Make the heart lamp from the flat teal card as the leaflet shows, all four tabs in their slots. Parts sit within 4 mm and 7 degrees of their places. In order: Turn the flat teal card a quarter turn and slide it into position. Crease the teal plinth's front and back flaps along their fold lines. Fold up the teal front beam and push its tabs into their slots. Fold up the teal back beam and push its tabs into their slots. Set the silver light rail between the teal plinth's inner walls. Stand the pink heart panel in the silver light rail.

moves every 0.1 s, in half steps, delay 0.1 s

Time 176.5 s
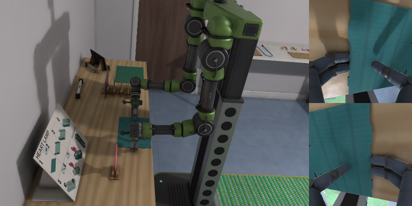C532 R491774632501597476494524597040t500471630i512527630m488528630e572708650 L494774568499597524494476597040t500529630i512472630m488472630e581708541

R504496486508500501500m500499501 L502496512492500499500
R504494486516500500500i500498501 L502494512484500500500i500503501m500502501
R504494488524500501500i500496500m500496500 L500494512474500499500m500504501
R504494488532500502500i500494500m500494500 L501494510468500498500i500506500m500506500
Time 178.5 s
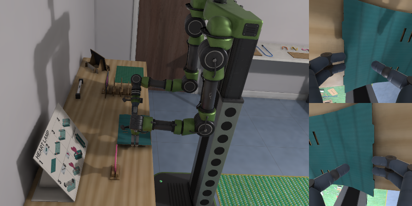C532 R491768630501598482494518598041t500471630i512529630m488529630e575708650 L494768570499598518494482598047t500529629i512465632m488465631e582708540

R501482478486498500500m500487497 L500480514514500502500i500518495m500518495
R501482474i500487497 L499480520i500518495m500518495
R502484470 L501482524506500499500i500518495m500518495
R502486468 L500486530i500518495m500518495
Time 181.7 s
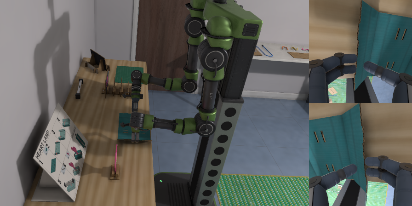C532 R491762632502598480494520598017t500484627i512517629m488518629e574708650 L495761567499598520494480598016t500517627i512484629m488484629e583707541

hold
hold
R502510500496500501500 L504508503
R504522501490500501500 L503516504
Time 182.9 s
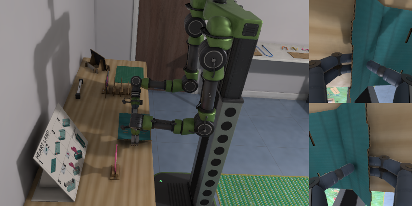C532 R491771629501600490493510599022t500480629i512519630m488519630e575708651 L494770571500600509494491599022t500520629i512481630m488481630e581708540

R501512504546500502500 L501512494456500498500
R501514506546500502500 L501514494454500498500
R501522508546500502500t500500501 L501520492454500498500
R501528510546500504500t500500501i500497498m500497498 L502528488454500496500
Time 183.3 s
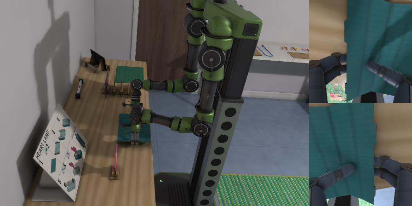C532 R491772630499599516493484599024t500480628i512521631m488521631e575708652 L495772570501599484494516599024t500520628i512480631m488480631e578708539

R500534512546500504500t500504500i500494497m500494497 L502536486454500496500t500500502i500504498m500504498
R500538512544500502500t500507500i500490495m500490495 L502540486456500496500t500497501i500507496m500507496
R500538512540502501500t500511498i500486493m500486493 L502540486460500497500t500494500i500511494m500511494
R501530506532502500500t500505501 L502534488466500496500t500492500i500515492m500515492
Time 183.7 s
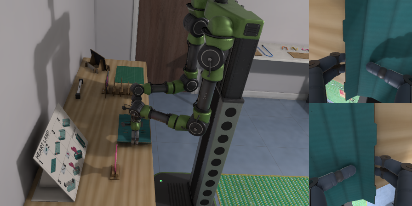C532 R491774631497592538494462592018t500486621i512521632m488521632e572708652 L495774569502592462494538592022t500517623i512477633m488478633e573708540

R502520500522500501500t500498506i500491496m500491496 L501524492478500497500t500499504i500513494m500513494
R506518503512500498500t500492510i500497498m500497498 Lt500504508i500507497m500507497
R506518503502500498500t500490511i500499499m500499499 L505518495498500498500t500507509i500504498m500504498
R505516505492500497500t500488511m500499499 L505516495508500497500t500509509i500502498m500502498
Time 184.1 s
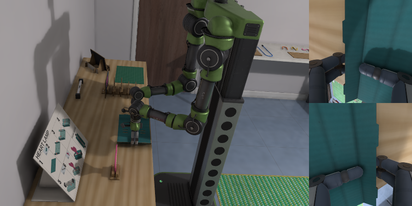C532 R490775631496588548495452588004t500495617i512516631m488516631e570708652 L494775568502588452494548588007t500507618i512483631m488483631e570708542

R505512505480500495500i500499499m500500499 L505512495520500499500t500510510i500502498m500502498
R505506505472500496500t500487511i500500499 L505506495528500500500t500511510i500502498m500501498
R505498505466500496500t500486511m500500499 L505500493534500500500t500512510i500501498
R505492507462500497500 L505494493538500501500m500501499
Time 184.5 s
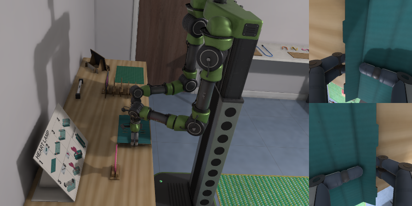C532 R490776631497593538495462592006t500494618i512517631m488517631e572708652 L494776568502593462494538592008t500507619i512482631m488482631e573708540

R505490509458500496500t500490510i500497499m500497499 L505492491540500501500i500500499m500500499
R505488511458500496500 L506488489542500502500t500510508
R503486510458500497500 L506486489542500502500
R502484512458500498500 L506482487544500502500
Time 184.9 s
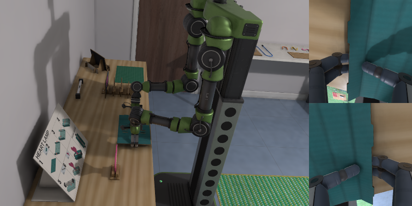C532 R490775632499599516494484599010t500489624i512516632m488516632e575708652 L494775568501599484494516599014t500512624i512481631m488481631e578708539

R502480514458500498500i500499499m500499499 L504478488542500504500
R502474512460500499500 L504474488540500503500t500502502i500503500m500503500
R501468510468500498500 L501470492530500502500t500502501i500499500m500499500
R501468506480498499500t500496501i500504500m500504500 L503468494520500503500
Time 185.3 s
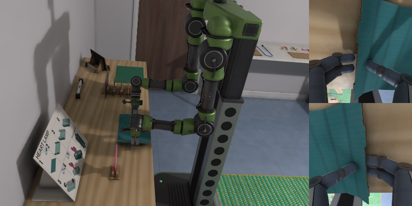C532 R491772633500600492494508600014t500484629i512515631m488515631e575708650 L495771566500600508494492599019t500519629i512482630m488482630e582708540

R502476502t500496500 L501476496510500501500
R502486500496500499500t500497500 L502486498
hold
hold
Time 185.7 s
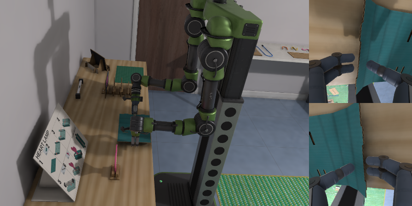C532 R491767634501599483493517598022t500480630i512519631m488519631e574708650 L495767566499599517494483598022t500520630i512481631m488481631e582708541

hold
R503504494 L501502510
R504504486502500500500 L501504520
R505498478510500501500 L500498530492500499500
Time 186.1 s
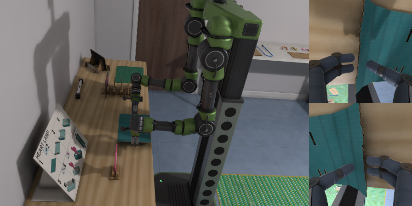C532 R491767633501599483494517598022t500480630i512519631m488519631e574708650 L495767566499599517494483598022t500520630i512481631m488481631e582708541

R504490472518500502500 L500492532484500500500
R504484466526500503500 L500484534474500499500
R505486462530500502500 L499486538470500500500
R505494460534500500500i500496499m500496499 L499492540466500498500i500504500m500504500
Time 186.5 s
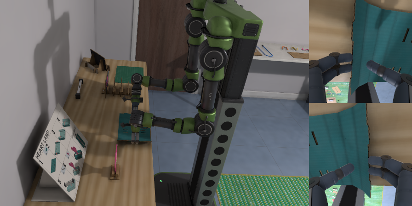C532 R491765630500600493494507600026t500480630i512523631m488523631e576708651 L494766571500600507494493600026t500520630i512477631m488477631e582708540

R505504462538500501500i500494499m500494499 L499502538462500497500i500506500m500506500
R504516466540500501500i500492499m500492499 L500516534458500497500i500508499m500508499
R504528470540500501500i500490498m500490498 L500526530458500497500i500509499m500509499
R503538474530500500500i500489498m500489498 L501538524468502498500i500510499m500510499
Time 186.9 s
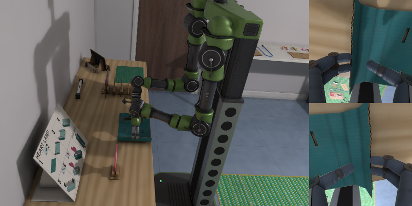C532 R491764625499599516495484599029t500480630i512526631m488526631e575707652 L494764575501599484494516599027t500520630i512476631m488476631e577708539

R503544478518498500500i500488498m500488498 L500542518i500509499m500510499
R504542482504500501500i500489498m500489498 L500542512496500499500i500507499
R504538486494500499500 L501536510506500501500
R504534488484500498500 L503532510514500500500
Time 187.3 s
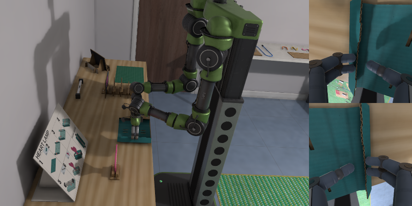C532 R491770623498596527494473596020t500480630i512516630m488516630e573708653 L494770578502596474494526596020t500520630i512483630m488483630e573708540

R503530492482500498500m500497500 L501528508518500500500m500502500
R503520494484500500500i500498500 L501522506i500502500
Ri500499501m500500501 L502512502i500501500m500501500
R504500501i500501501m500501501 L502500498504500501500i500499501m500500501
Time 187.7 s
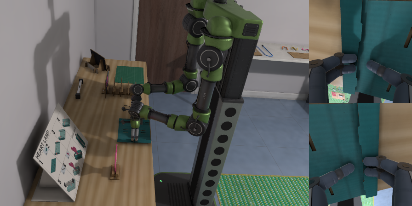C532 R491774621499598518494481598017t500480629i512514629m488514629e573708653 L494774579501598481494519598018t500520630i512485629m488485629e573708540

R503490504i500503502m500502502 L503490492i500498501m500498501
R503482510498500500500i500504502m500503502 L504482488504500501500i500497501
R502476514496500499500i500505502m500505502 L504478484506500501500i500496502m500496502
R502472518490500499500i500505502m500505502 L504474482510500499500i500496502m500496502
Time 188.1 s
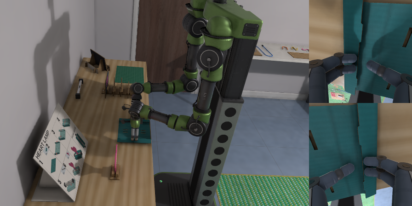C532 R491772622499599517494483598018t500480629i512515629m488514629e574708653 L494772579501599483494517598018t500520630i512484629m488485629e574708540

R501468520486500498500i500505502m500505502 L505470478514500500500i500496502m500496502
R501462522480500499500m500504502 L503462476520500501500m500497502
R501458524474500499500i500501500 L503458474524500501500i500499500m500498501
R501458522472500498500m500500499 L503456476526500501500m500499500
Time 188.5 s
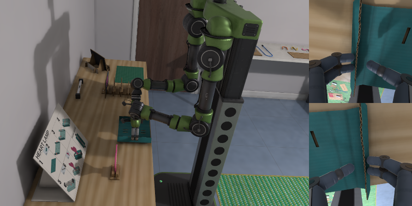C532 R491766625499600509494491599023t500480629i512520631m488520632e575708652 L494766576501600492494508599022t500520630i512480631m488481632e577708539

R501462520474500499500i500499499m500499499 L505462480524500501500i500501499m500500499
R500474512 L504474488518500500500m500501499
hold
R500496502498500500500
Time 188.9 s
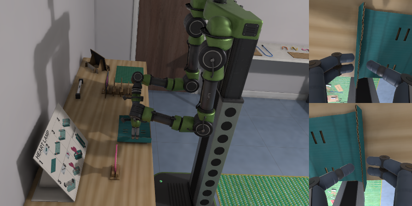C532 R491761627500600495494505600023t500480629i512519631m488520631e576708651 L494761573500600505494495600022t500520630i512481631m488481631e580708539

hold
hold
hold
R504510499504500501500 L502510502496500501500
R503520494510500501500 L501520504490500501500
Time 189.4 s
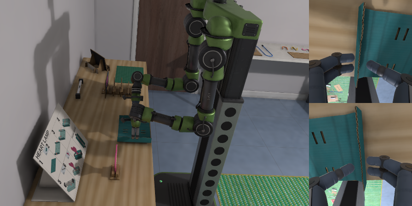C532 R491761627500600495494505600023t500480629i512519631m488520631e576708651 L494761573500600505494495600022t500520630i512481631m488481631e581708539

R504528488522500501500 L501528510478500499500
R502530482532500502500 L500530516468500498500
R503528478540500501500 L499528522460500499500
R503528476542500502500 L499526524458500498500
